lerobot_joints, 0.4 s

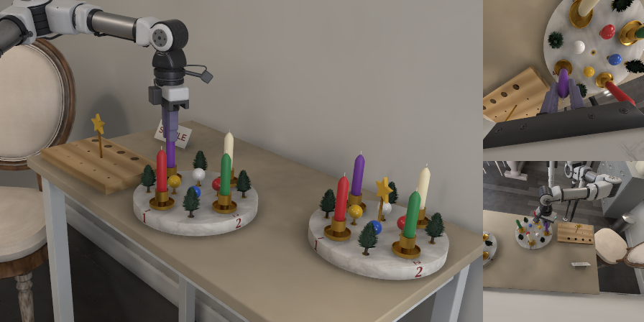R joints -29 104 88 111 76 87 -57, 646 -214 147, 0 -1 -100, -42 -91 1, 20. Torso joints 611. Base. Camera -251 -1058 575, 76 54 -37, 59 -80 5
{"j1.pos": -29.3, "j2.pos": 104.0, "j3.pos": 87.6, "j4.pos": 111.3, "j5.pos": 76.2, "j6.pos": 86.6, "j7.pos": -57.0, "grip.pos": 18, "t1.pos": 610.7, "forward.pos": 0.0, "left.pos": 0.0, "turn_left.pos": 0.0}

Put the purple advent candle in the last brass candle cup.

{"j1.pos": -29.2, "j2.pos": 103.4, "j3.pos": 88.5, "j4.pos": 111.6, "j5.pos": 77.1, "j6.pos": 86.0, "j7.pos": -57.2, "grip.pos": 0, "t1.pos": 610.7, "forward.pos": 0.0, "left.pos": 0.0, "turn_left.pos": 0.0}
